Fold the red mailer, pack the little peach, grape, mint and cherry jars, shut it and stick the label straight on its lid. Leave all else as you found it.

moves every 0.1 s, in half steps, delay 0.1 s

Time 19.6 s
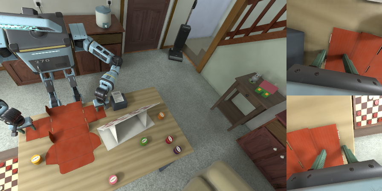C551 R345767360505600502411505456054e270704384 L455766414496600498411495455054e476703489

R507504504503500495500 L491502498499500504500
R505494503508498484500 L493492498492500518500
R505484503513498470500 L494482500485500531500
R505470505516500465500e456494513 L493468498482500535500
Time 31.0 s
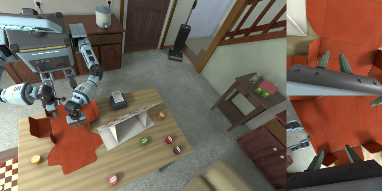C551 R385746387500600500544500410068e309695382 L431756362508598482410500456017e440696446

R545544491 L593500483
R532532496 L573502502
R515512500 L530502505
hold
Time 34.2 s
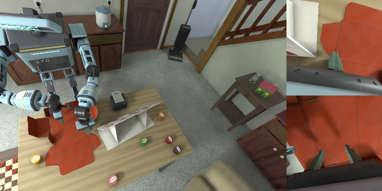C551 R391759384500600500545500411068e313701385 L445757357511597478411500455000e439696446

R502552501 L503516512505498503500
R500542500 L498516515
R500524500 L490500519502500500500
L489484523
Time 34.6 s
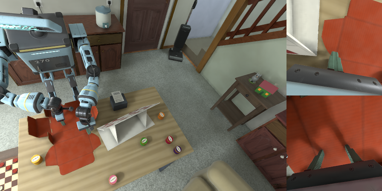C551 R392767384501600500546500411068e315705386 L444760360510598481411500454000e442697448

L487470524500500500500
L486466526498500500500
L490478517
R498526499
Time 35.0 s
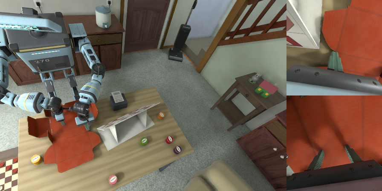C551 R392767385500600500546500411068e315705386 L442753365511597479411500454000e450695452

hold
hold
L504520491504498501500
L511536479505498503500
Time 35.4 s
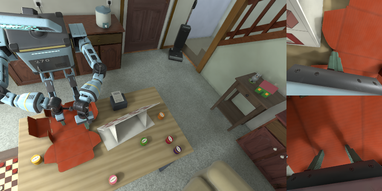C551 R392767385501600500547500411068e314705386 L442753366511597479411500454000e450695453

R493526496 L512540474505498503500
R488526495 L512534474
R488526493499504502500 L508520475500502500500
L501508481500504500500
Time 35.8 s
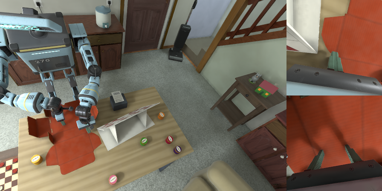C551 R392767385501600501546500411068e314705386 L445760360509598482412500453000e440697447

hold
L500502494
hold
hold
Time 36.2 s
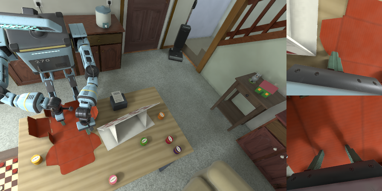C551 R392767385501600501546500411068e314705386 L444760359509598481411500454000e437697445

hold
hold
hold
L501504496
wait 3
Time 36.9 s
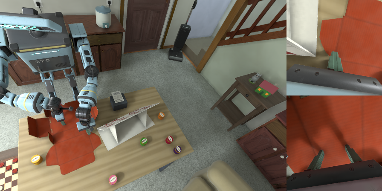C551 R392767385501600501546500411068e314705386 L445761359509598481411500454000e437697445

R484524492 L501502498
R481522490 L502502500500498500500
R479522489 L500502502
R479522489 L499504504
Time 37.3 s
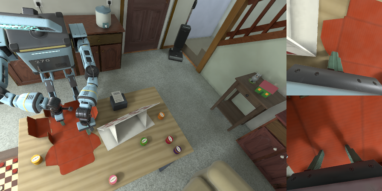C551 R391767384501600501546500411068e313705386 L445761359509598481411500454000e438697446

L499504502
R486522493
hold
hold
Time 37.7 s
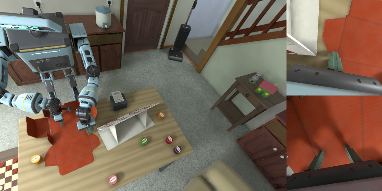C551 R390767384501600501545500411068e312705386 L445761360509598481411500454000e439698446

L494488510500498500500
R488524495 L487476522
L486468528500498498500e552484526
R490524494e498502499 L486468526497500497500
